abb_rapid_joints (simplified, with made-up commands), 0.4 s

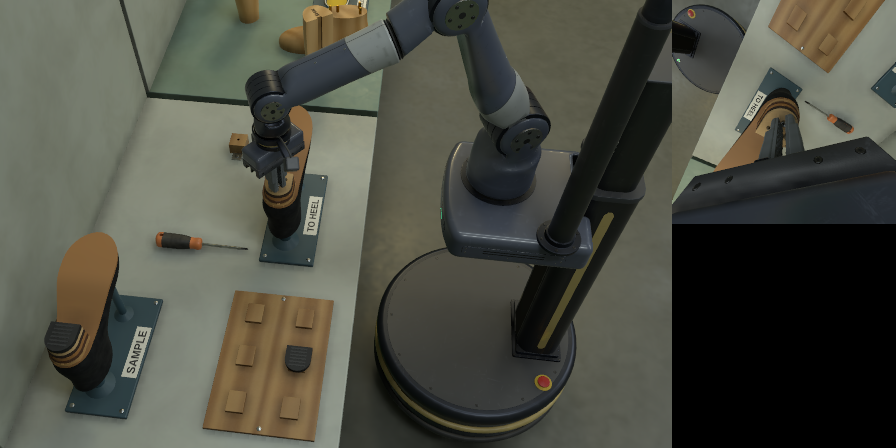R joints -22 34 75 0 71 61, 512 185 1037, 0 0 -100, 63 77 0, 8. Torso joints 526. Base. Camera 291 1036 2067, 7 -60 -80, -99 -13 0
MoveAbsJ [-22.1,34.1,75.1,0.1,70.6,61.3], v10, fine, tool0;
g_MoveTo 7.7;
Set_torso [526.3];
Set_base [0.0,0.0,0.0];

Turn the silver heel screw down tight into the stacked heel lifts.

MoveAbsJ [-22.0,34.2,74.9,0.3,70.7,112.8], v10, fine, tool0;
g_MoveTo 0.0;
